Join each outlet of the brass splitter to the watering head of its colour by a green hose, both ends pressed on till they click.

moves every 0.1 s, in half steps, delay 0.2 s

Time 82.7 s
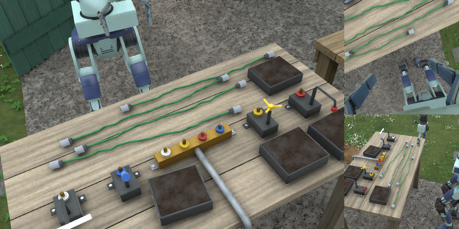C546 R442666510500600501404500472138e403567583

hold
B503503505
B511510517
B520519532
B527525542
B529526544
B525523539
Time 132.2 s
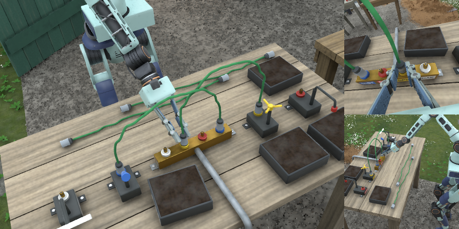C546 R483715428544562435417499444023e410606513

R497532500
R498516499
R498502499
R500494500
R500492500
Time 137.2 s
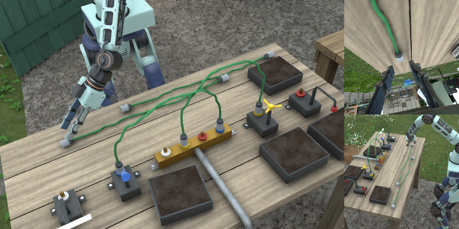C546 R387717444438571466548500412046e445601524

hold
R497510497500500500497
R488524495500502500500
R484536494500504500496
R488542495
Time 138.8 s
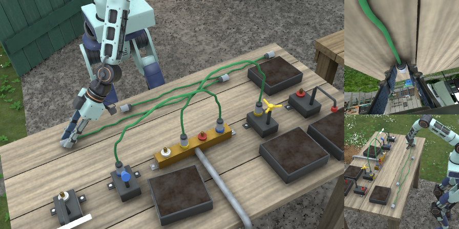C546 R384728443437571468546500411023e447610518

hold
hold
hold
hold
hold
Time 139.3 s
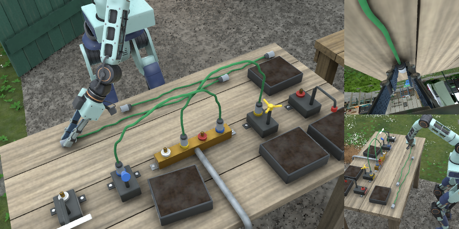C546 R384728443437571468546500411023e447610518

R502486494498504496500
R502474489496510489500
R501470480494514479500
R501472472491518474500
R503472466490522472500
R506476466490522472500
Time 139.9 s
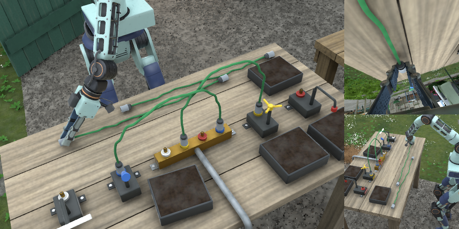C546 R384722439444577470535490407023e436604518

R506478466489522470500
R505480464489522470500
R503482463490520472500
R506484463490520472500
R506484463488522471500
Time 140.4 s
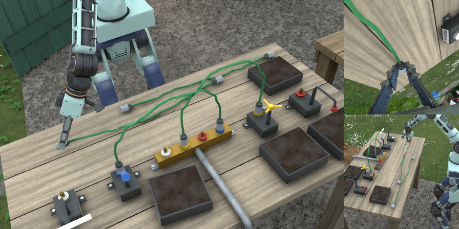C546 R386717429460587473510474404023e420601517

R505484464490522472500
R506486463490522472500
R506486463489522470500
R504486461488522471500
R504488461488522471500
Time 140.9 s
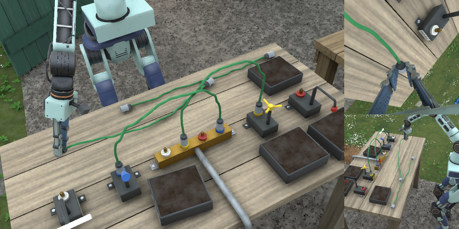C546 R387712419478593470482466408023e408603516

R507490464490520472500
R506488463490520472500
R506488463488522471500
R506490463488522471500
R506490463490522472500
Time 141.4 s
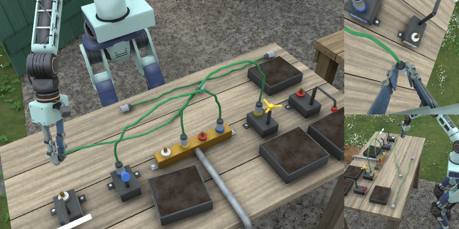C546 R389709407498593462451466420023e399607514

R507490464491522471500
R506490463488520471500
R504492461488522471500
R507492461488522471500
R509494463488522471500
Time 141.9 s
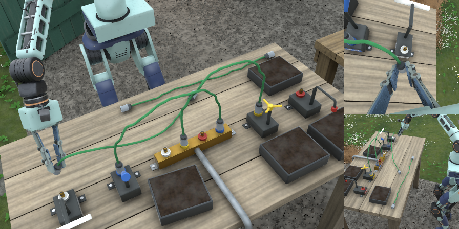C546 R391707398512588453430474434023e391613512

R507494464490522472500
R509496463490522472500
R509500465488522471500
R506504471488520471500
R506506478491516477500
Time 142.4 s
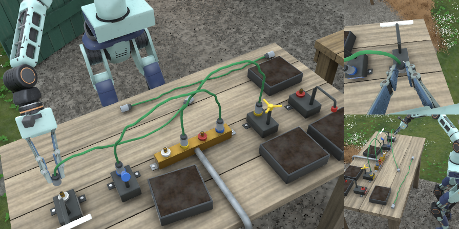C546 R393706388522578441412490453023e385620511

R503508487494514482500
R502504494495508490500
hold
hold
R501500498501500498500
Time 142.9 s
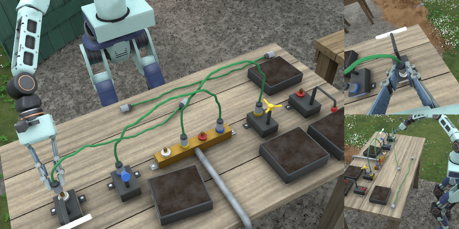C546 R394707385526571434407499462023e381623511

hold
hold
hold
R503506503
R505512504
R503516503
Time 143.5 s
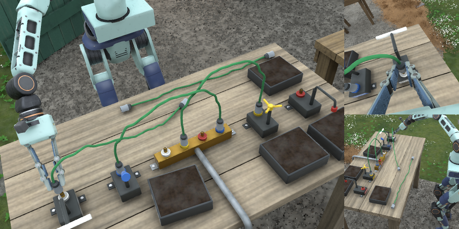C546 R394707384527571435407500462023e381623511

R500516500
R500516500
R500516500
R500518500
R499520502
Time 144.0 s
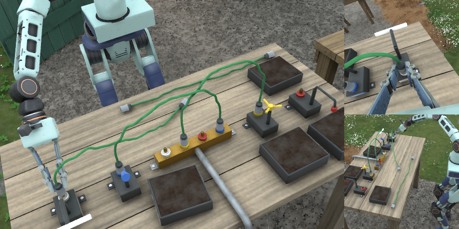C546 R395711385527571435407500462023e380625510

R499528504
R499538504
R499542507
R499550507
R499554507
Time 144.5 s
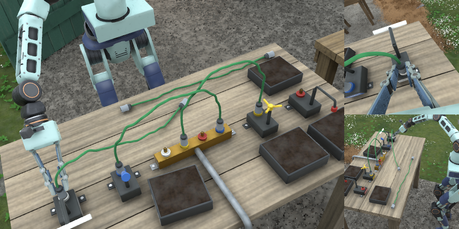C546 R395714385527569432407499463023e378628510

R498552509
hold
R499550507
R499534504
R500516503
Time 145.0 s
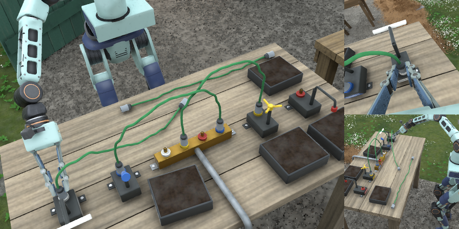C546 R395715385527568432407499463023e378629510

R500504503
R500492503
R500490503
hold
hold
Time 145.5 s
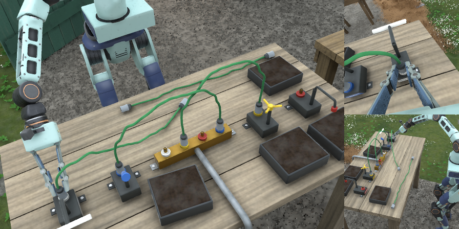C546 R395715384527571434407500462023e380627510

R500492503500500500523
hold
hold
hold
hold
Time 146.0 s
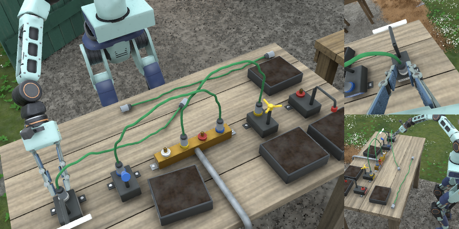C546 R395714385526571434407500462046e380626510

hold
R499498510503500500500
R501494530506502500500
R508492552511506499500
R519494567520510499500
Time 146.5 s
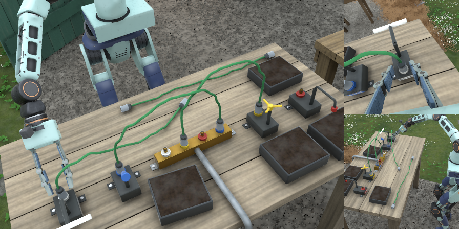C546 R395713389526573436407501464046e380623511

R530498576527512497500
R537500582532514496500
R542502586535516496500
R549502584535516496500
R553502580535516496500
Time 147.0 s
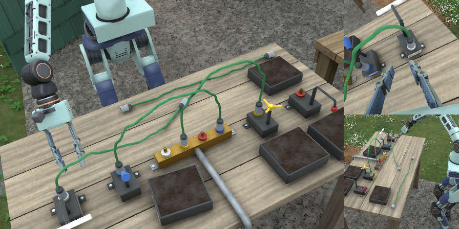C546 R403712409522585452404511476046e391606517

R555502577537516497500
R560502578537516497500
R562502575535516496500
R565502572535516496500
R567502569535514496500
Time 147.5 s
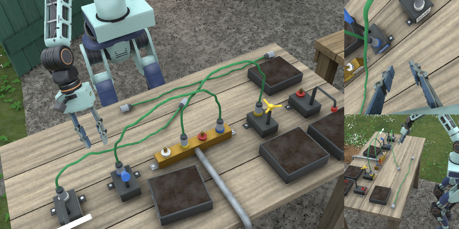C546 R420712432520596481402520499046e407598520

R569502567535514496500
R573502566535516496500
R571502562535516496500
R575500560535516496500
R575500557535514496500
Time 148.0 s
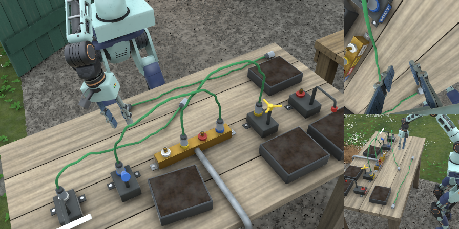C546 R439713450522597509404520521046e418598519

R576502555534514495500
R578504554534516495500
R580504554534516495500
R582504549534516495500
R582504549535516496500
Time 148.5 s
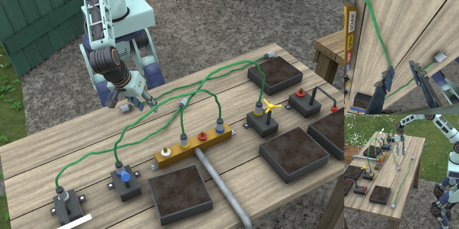C546 R458713464528590533409515538046e426605515

R578508544535516496500
R569512536534516495500
R552516526528514495500
R535518517524512497500
R521514510517508496500
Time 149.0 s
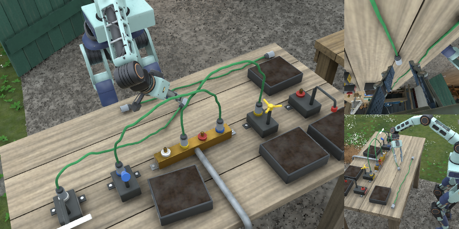C546 R478716474538575554416503554046e432617509

R507508504
hold
hold
hold
hold
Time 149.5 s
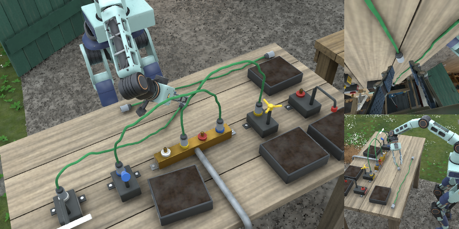C546 R481718476541571558418500557046e432622507

R506516505500500500497
R511532512
R511538512500500500496
R508536509
R503530505
R502520501
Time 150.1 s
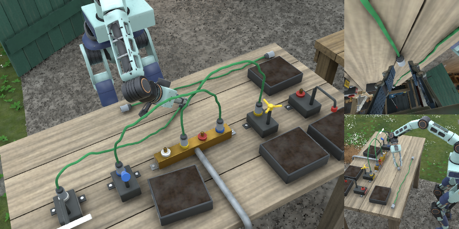C546 R482724478541570558418500557041e433625506

R500510500
R500504500
hold
R500500500500500500460
hold
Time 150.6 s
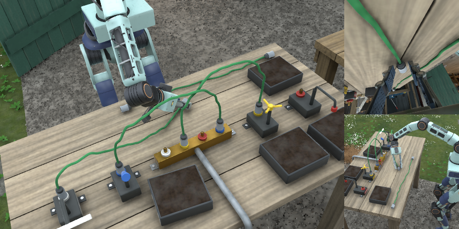C546 R483728478541570558418500557041e434627506

hold
hold
hold
hold
hold
